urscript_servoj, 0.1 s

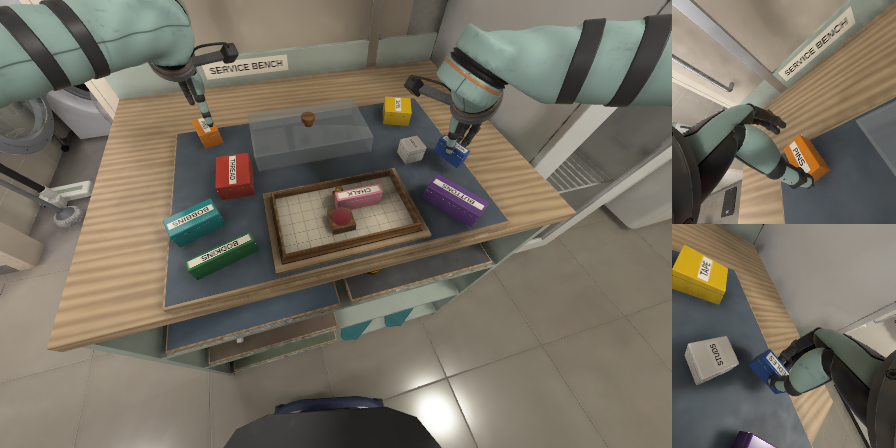R joints 119 66 -100 102 -141 103 -101, 616 -254 75, 0 0 -100, 66 -76 0, 14, tips 13 26 104, 17 53 105, 3 52 105. L joints 109 55 -85 73 92 -90 104, 725 229 89, 0 0 -100, -87 -49 0, 73, tips 13 3 105, 18 -82 105, 3 -82 105. Torso joints 116. Base. Head -3 39. Camera 237 -5 402, 55 -4 -84, -5 -100 2
servoj([2.0829, 1.1589, -1.7515, 1.7757, -2.4628, 1.7982, -1.7641]) # right
rq_move(211) # right
set_thumb([0.013, 0.026, 0.104]) # right
set_index([0.017, 0.053, 0.105]) # right
set_middle([0.003, 0.052, 0.105]) # right
servoj([1.9076, 0.9569, -1.4766, 1.2816, 1.6104, -1.5647, 1.8079]) # left
rq_move(25) # left
set_thumb([0.013, 0.003, 0.105]) # left
set_index([0.018, -0.082, 0.105]) # left
set_middle([0.003, -0.082, 0.105]) # left
set_torso([0.116])
set_base([0.000, 0.000, 0.0000])
set_head([-0.0569, 0.6768])

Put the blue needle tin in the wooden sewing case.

servoj([2.1360, 1.1676, -1.7326, 1.8103, -2.4347, 1.7918, -1.8406]) # right
rq_move(255) # right
set_thumb([0.014, 0.040, 0.100]) # right
set_index([0.017, 0.046, 0.103]) # right
set_middle([0.004, 0.047, 0.103]) # right
set_index([0.018, -0.083, 0.105]) # left
set_base([0.000, 0.000, 0.0002])
